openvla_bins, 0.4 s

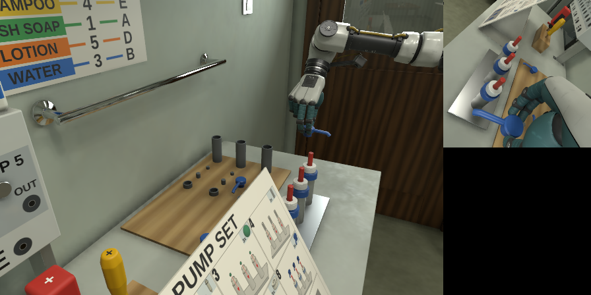R 236 -55 844, 2 90 43, -55 36 -75, 24, tips 14 26 124, 23 65 125, 6 65 125, -10 43 56, -22 42 51. Base. Camera 515, -3 -90 -43

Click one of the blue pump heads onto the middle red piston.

124 131 117 128 129 126 26 128 128 128 128 128 128 128 128 128 128 128 128 128 128 128 128 128 128
